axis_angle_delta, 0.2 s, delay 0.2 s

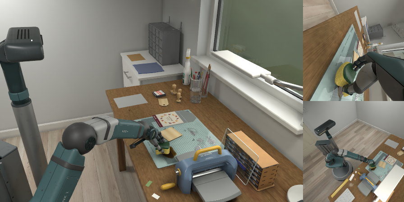R 137 699 51, 44 27 -86, -47 88 4, 57, tips 15 9 125, 21 82 126, 4 80 125. Camera 559 -225 851, -40 78 -47, 89 45 -1

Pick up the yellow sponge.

position: 1.4 0.2 -0.2; rotation: 0.29 -0.38 -0.88 1.1; gripper: 4.2; thumb: 0.0 0.5 0.0; index: 0.0 -0.4 0.0; middle: 0.0 -0.1 0.0
